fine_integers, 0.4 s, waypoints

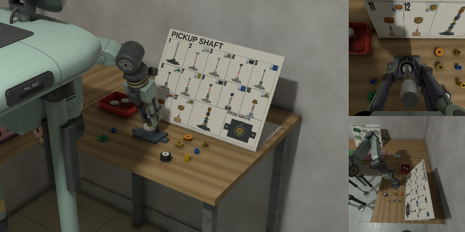R 597 -19 75, 36 0 -93, 1 -100 1, 38. Base. Camera -683 -969 953, 73 49 -48, 56 -83 1
59662,-1929,7550,30849,149,5751,3779,0,0,0

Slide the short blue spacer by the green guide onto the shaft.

59657,-1929,8556,30855,143,5749,4154,-1,-1,0
